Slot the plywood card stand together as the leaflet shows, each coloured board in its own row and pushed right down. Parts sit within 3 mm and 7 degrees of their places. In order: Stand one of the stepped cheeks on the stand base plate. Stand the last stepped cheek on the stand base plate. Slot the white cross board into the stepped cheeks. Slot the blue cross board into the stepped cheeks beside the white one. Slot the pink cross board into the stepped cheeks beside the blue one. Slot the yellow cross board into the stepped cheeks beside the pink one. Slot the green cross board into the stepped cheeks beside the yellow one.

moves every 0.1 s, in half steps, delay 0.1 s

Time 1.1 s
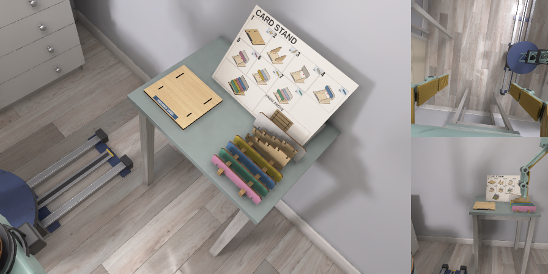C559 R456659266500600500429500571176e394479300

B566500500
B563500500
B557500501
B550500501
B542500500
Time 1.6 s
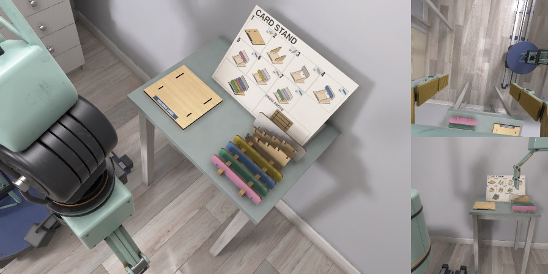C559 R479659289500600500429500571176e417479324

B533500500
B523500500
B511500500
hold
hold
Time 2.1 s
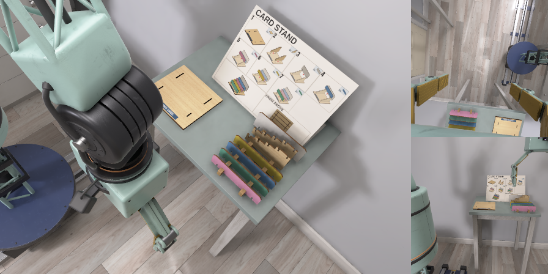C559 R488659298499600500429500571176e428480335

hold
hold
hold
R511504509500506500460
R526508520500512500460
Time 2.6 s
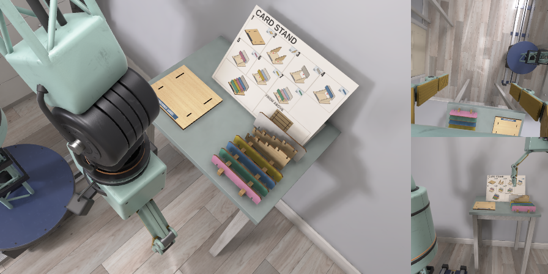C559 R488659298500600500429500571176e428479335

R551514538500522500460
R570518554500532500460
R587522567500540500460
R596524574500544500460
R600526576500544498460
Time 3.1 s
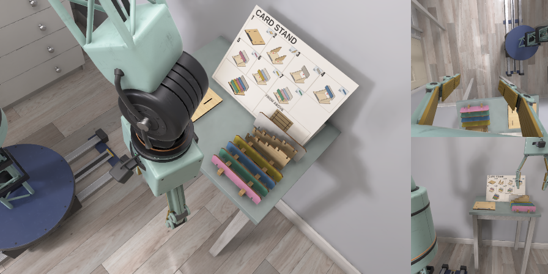C559 R504664311499600500451500587113e438484340

R602528576500544496460
R600528576502544496460
R600528576502546496460
R600526576502546496460
R600526576500546494466
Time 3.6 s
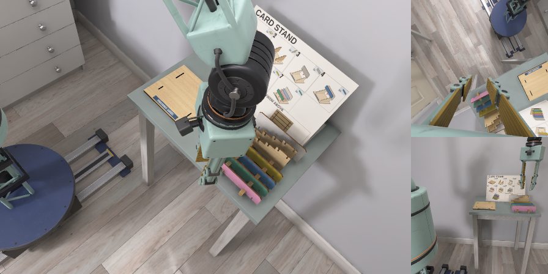C559 R530671330498600499490500600041e456495351

R600526576500546494500
R600526576502546496500
R602526576502544496500
R602528574500544494500
R600528576500546494500
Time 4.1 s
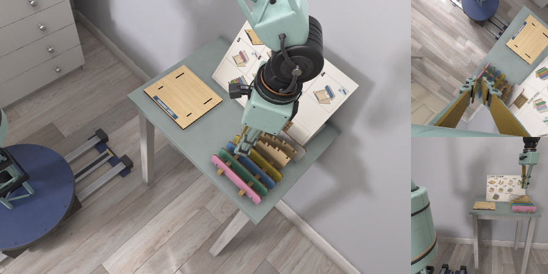C559 R554676348497600500527501596014e472509362

R600528576500546494500
R600534574502544494500
R593540570502542494500
R574556554500532494500
R551570536500522494500
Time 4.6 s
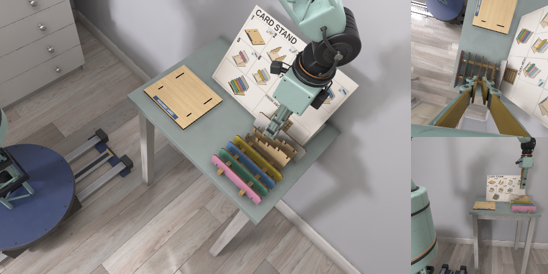C559 R581686368498600499566502575014e487528374

R527564518502512494500
R510544503
R502520498
hold
hold
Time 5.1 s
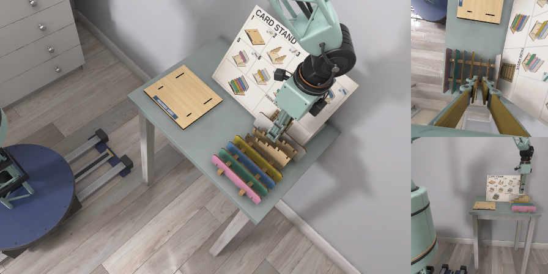C559 R586698372499600500571501570014e494540377

hold
hold
hold
R498500498
hold
hold
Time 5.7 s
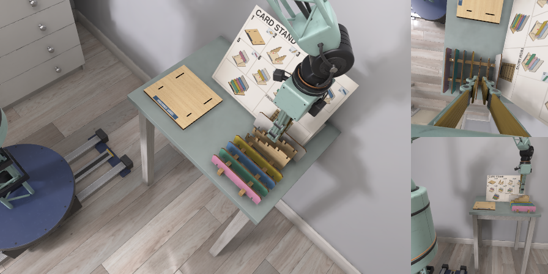C559 R586697372500600500571500570014e493539376

hold
R500512498
R500524496
R502546496
R502556496
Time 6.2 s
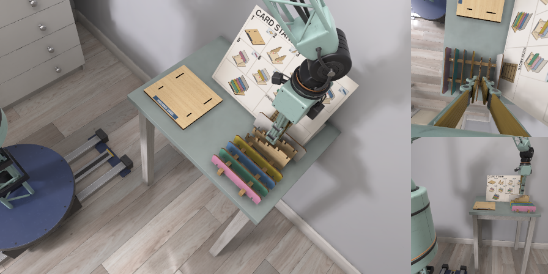C559 R586701371500600500571500570014e494541376

R500560498
R498548498
R498534500
R500524500
hold
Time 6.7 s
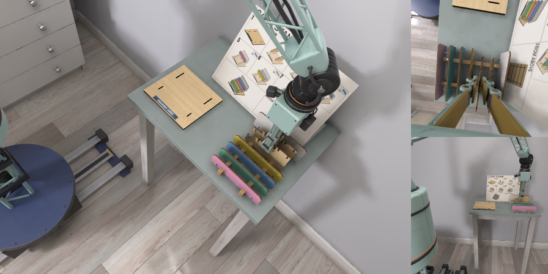C559 R586713371499600500571500570014e498549375

hold
R500500500
R500502500500500500486
hold
hold
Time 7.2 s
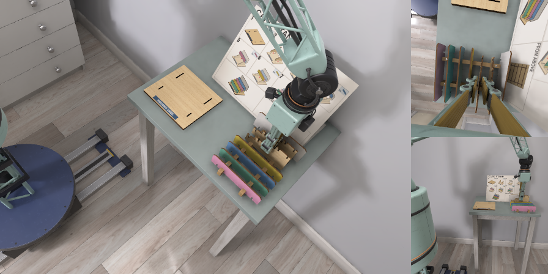C559 R586714371500600500571500570014e498550375

hold
hold
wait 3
R500484500
R500468500
R500448500
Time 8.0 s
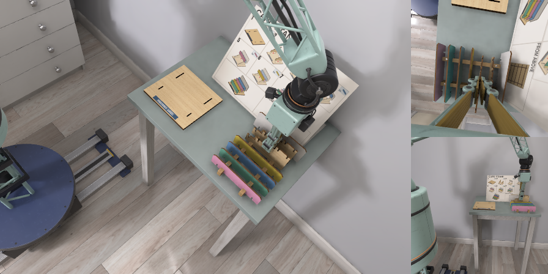C559 R586714371500600500571500570003e498550375

R500436500
R496418504500496502500
R491406509500492502500
R476422520500480502500
R461450533500468502500
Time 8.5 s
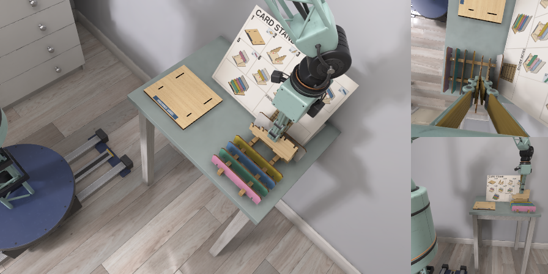C559 R585698371501600500570499572003e492537376

R444486548500452502500
R427506560500440502500
R418522568500432502500
R416522570500430504500
R416522572500430504500
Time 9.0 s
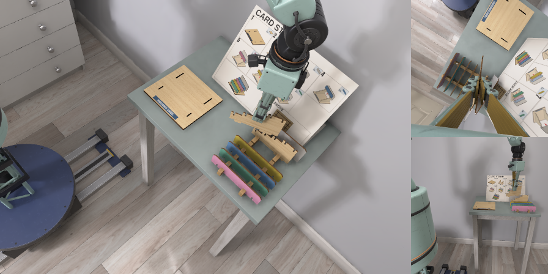C559 R572691383502600500537499593003e484523384

R418522572500432504500
R416524572500430504500
R416524570502430504500
R416524568502432504500
R421526566502434504500
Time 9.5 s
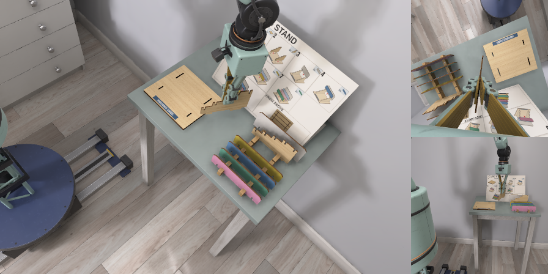C559 R550697401501600499474501597003e479516397

R435542555500446504500
R453554540500460504500
R474552522502478504500
R487540509502490502500
R496520502
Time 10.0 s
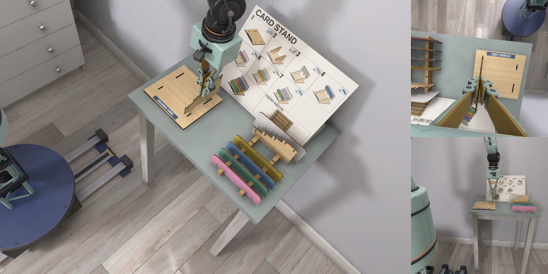C559 R533707415500600498432501573003e479519407

hold
hold
hold
hold
hold
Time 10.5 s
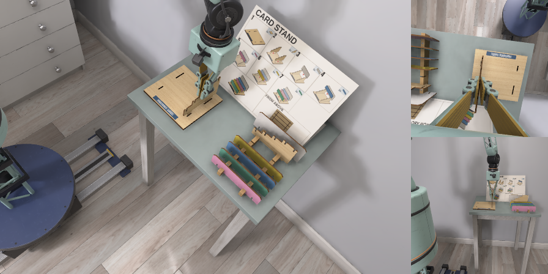C559 R533711416499600499430500572003e480521407

hold
R502502500
R502508498
R500512498
R500510498
R500508500
R500508500
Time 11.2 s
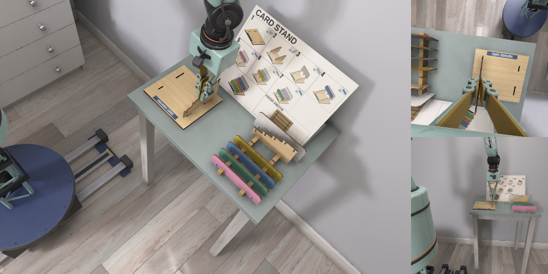C559 R533713415499600499430500572003e481522407

R500510500
R500508500
R500510500
R500512500
R500510500
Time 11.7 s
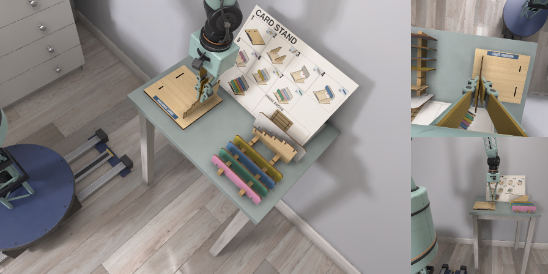C559 R533715415499600499430500572003e482524407

hold
R500502500
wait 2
R500502500500500500510
R500502500500500500503
R500494500
R500480500
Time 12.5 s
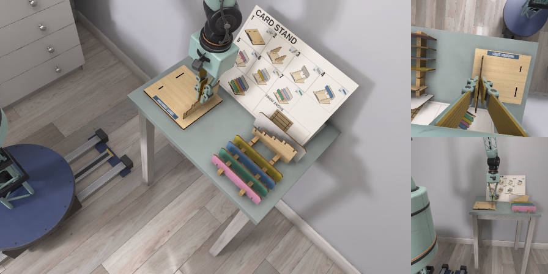C559 R533715415499600499430500572013e483524407

R502454498
R504428496500504500500
R515418489502512500500
R530426480502524500500
R553452466500540502506
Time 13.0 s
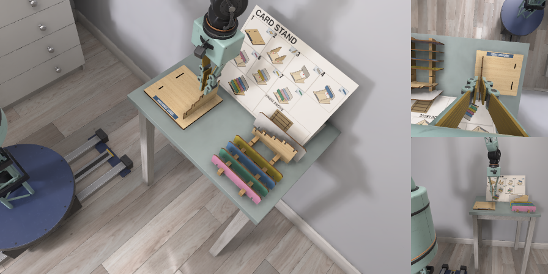C559 R535700414500600500435500576008e476515405

R574474454500554502500
R587490445500564502500
R593498441500568500500
R595498441500570498500
R595498441498570498500
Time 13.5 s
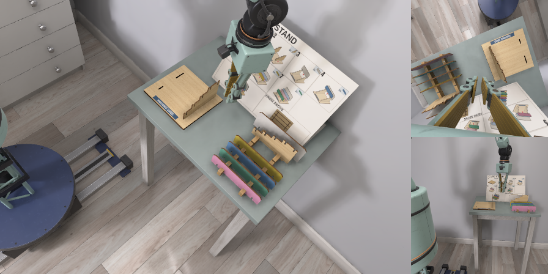C559 R552695403498600500475499597014e480518396

R593498439498570498500
R593500441498570496500
R593500439498570496500
R593500439498568496500
R584508446498562496500
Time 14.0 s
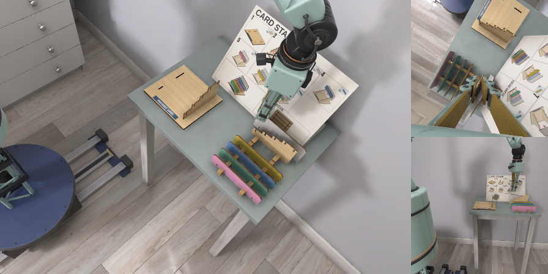C559 R578694386498600501543500590014e489531385

R570522455498552494500
R549534470498536494500
R527536484498518496500
R510530495498506496500
R502516500
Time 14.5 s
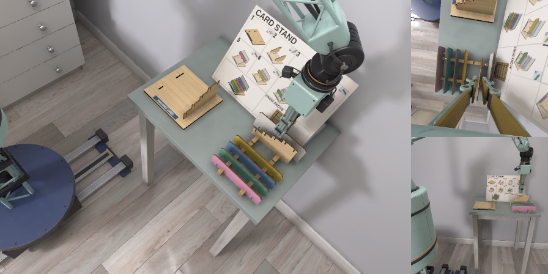C559 R592700377498600501571501571014e497546379

R498504500498500496500
hold
hold
hold
R502516502
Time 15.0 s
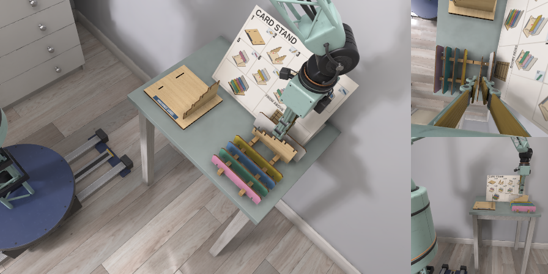C559 R592701377500600500571500570014e497546379

R504532502
R504550502
R502554500
R500546500
R500534500
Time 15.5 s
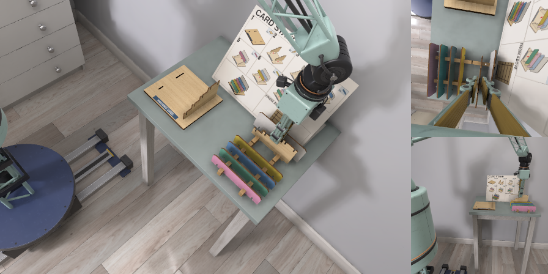C559 R592711377499600500571500571014e499553380

R500514500
hold
hold
R500500500500500500486
hold
hold
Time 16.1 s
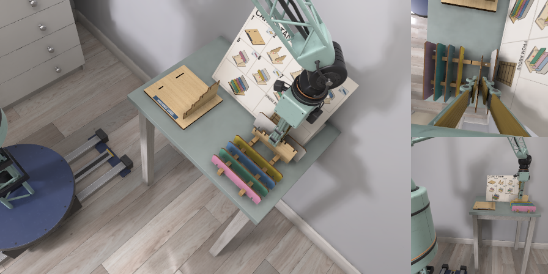C559 R592714377500600500571500571014e500555380

hold
hold
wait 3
R500486500
R500470500
R498450500
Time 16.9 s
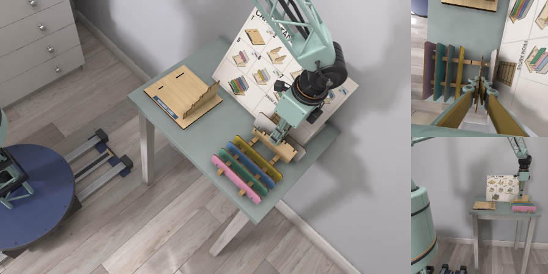C559 R592714377500600500571500571003e500555380

R496438502500498500500
R487424511500494500500
R474416522500486502500
R449432538500474502500
R428456552500464504500
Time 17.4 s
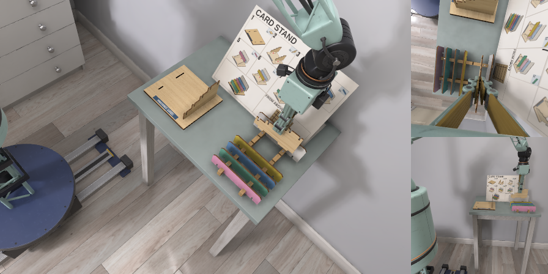C559 R590697380502600500567499574003e494541381

R412480567500456504500
R406486575500450504500
R402492575500448504500
R400492574500448506500
R400494574500448506500
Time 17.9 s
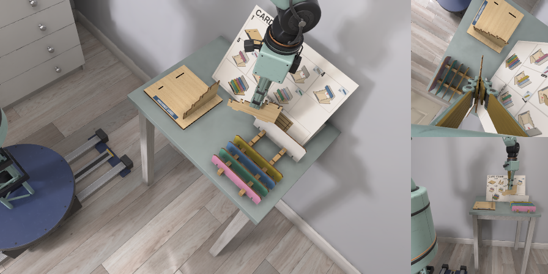C559 R568690396502600500533499594003e483521391

R400494576500448506500
R400494576502450506500
R402492576502450504500
R402494575502448504500
R402492575500448504500
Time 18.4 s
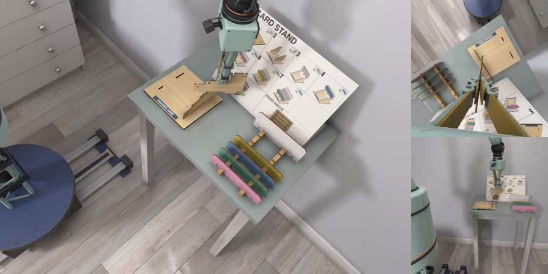C559 R542688416502600500488501599003e471508404

R400494574500448506500
R402494575502450506500
R408502571502452506500
R417514564502456504500
R436544549502466504500
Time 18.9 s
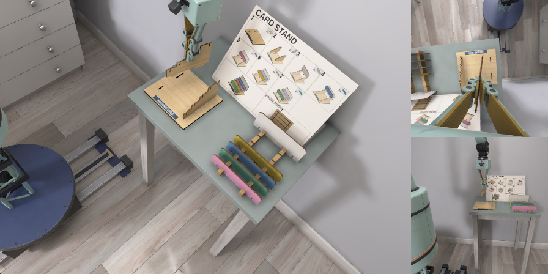C559 R517687435501600499445501584003e460500418

R457572533502478504500
R478592518502488504500
R493594508
R500572502
R500546498
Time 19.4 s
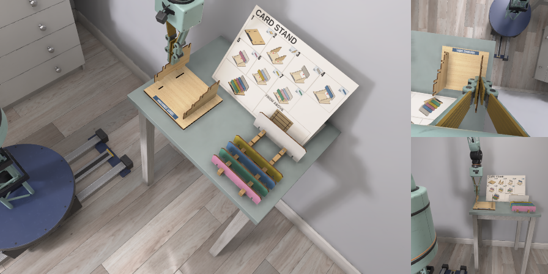C559 R506702442499600499430500572003e466510428

R500518498
R500506500
hold
hold
hold
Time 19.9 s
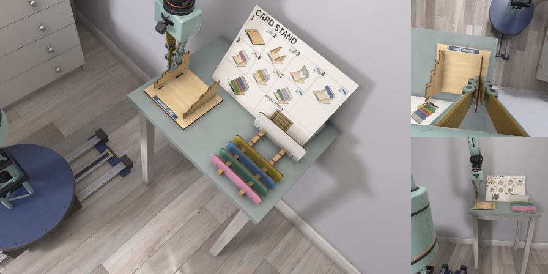C559 R507711442499600500430500572003e470515429

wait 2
R500502500
R500508500
R500512500
R500510500
R500508500
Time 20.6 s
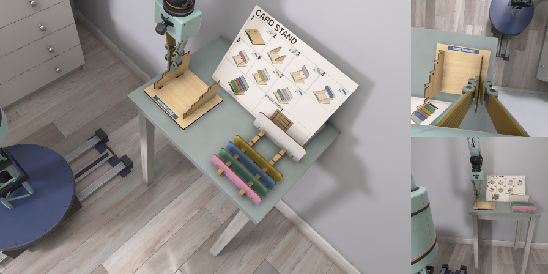C559 R507712442499600500431500572003e471516429

R500508500
R500508500
R500508500
R500508500
R500508500
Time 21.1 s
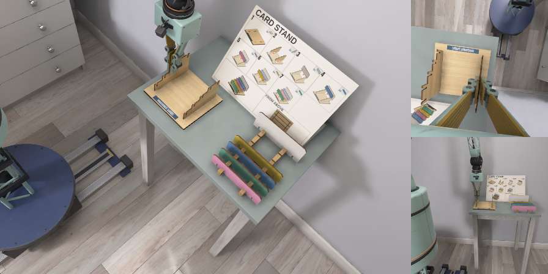C559 R506714442499600500430500572003e472518430

R500506500
hold
R500500500
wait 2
R500500500500500500510
R500500500500500500503
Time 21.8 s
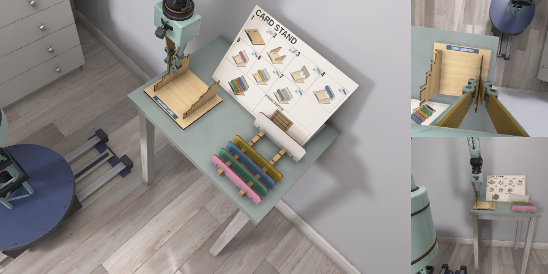C559 R506715442499600500431500572003e472518430

R500498500
R500486500
R502466500
R504438496500502500500
R513422491500506500500
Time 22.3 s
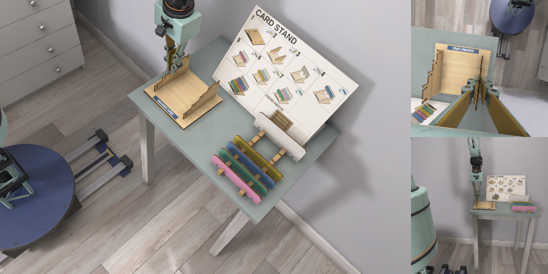C559 R507713442500600500431500572008e471516429

R532424480500516500500
R553442466500526502506
R578470450500538502500
R597490437500546502500
R606502434500552500500
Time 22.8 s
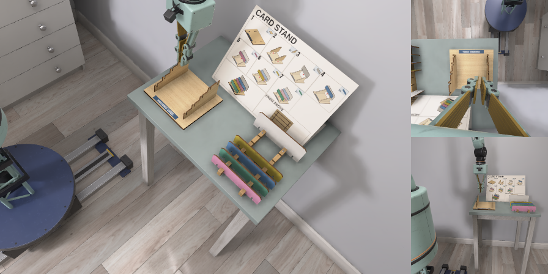C559 R517696436500600500444500583009e466506420

R608504432500552500500
R606502432498552498500
R608504430498552498500
R608504432498552496500
R608504432498550496500
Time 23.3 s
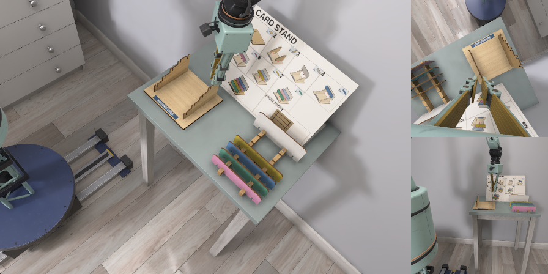C559 R544696418498600501488499599014e477516406

R606502432498550496500
R606504432498552496500
R608504432496552496500
R608504432496552494500
R608506432498552494500
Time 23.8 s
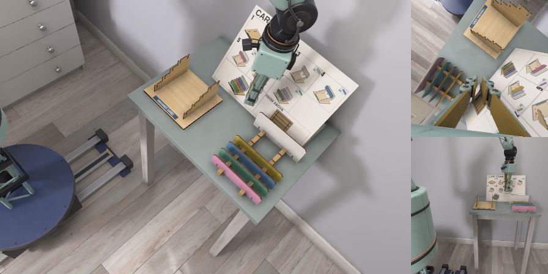C559 R571696401497600501533500594014e488530394

R604508434498550494500
R591522443498544496500
R572534458498534496500
R544540473498520494500
R521536488
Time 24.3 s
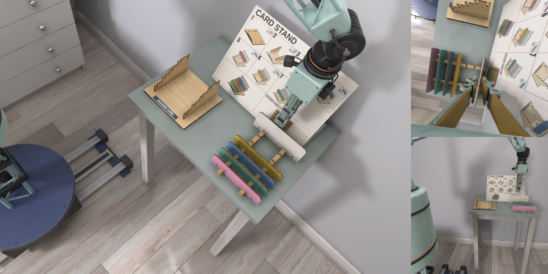C559 R594699387497600501566501575014e498551384

R504522498498502494500
hold
hold
hold
hold
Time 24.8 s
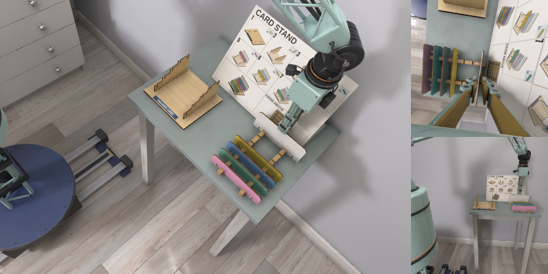C559 R598704384500600501571500571014e500554384

hold
hold
R500510502
R502520502
R502532500
R500534500
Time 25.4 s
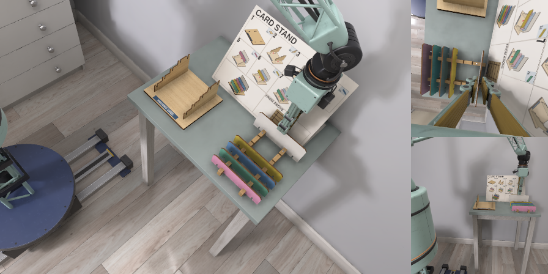C559 R598706384500600500571500571014e500555384

R500532500
R500522500
R500512500
hold
hold
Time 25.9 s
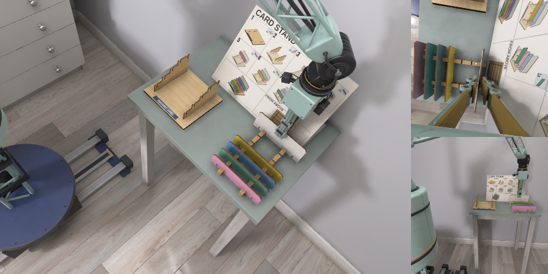C559 R598713384500600500571500571014e502560384

R500500500500500500486
hold
hold
hold
hold
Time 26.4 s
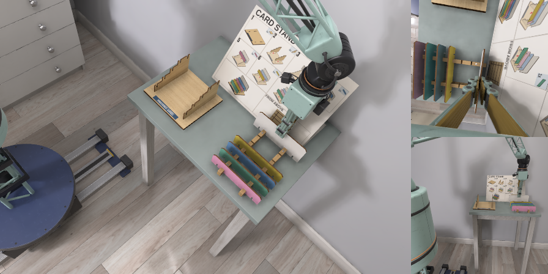C559 R598713384500600500571500571003e502560384

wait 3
R500484500
R500466500
R498444502
R489432509
R466426529
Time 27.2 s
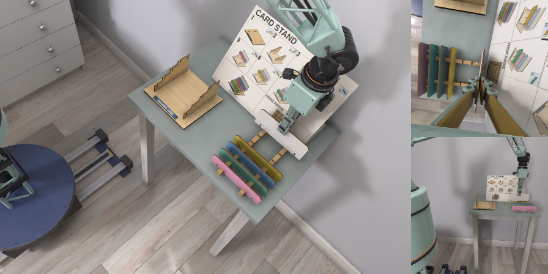C559 R598707385501600500571499571003e500555384

R440426551
R416442570
R403460581
R399470584
R399470584
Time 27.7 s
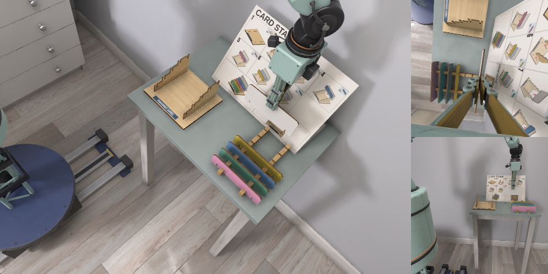C559 R582691398503600500571498571003e489531392

R399470584502502506500
R401472584
R401472584
R399472584
R399474584
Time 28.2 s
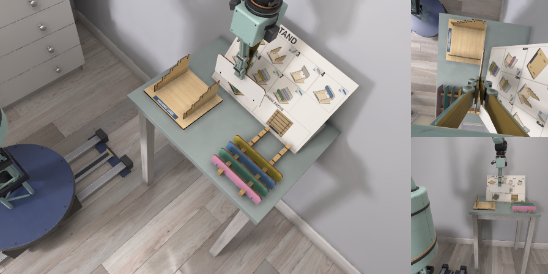C559 R556684420502600500571498570003e475513406

R403480583
R418504572
R437530555
R461544531
R485540513
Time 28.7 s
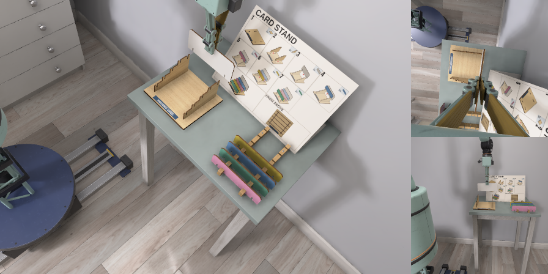C559 R534682439502600500571499570003e464504418

R496524502
R500510500
hold
R500500500
hold
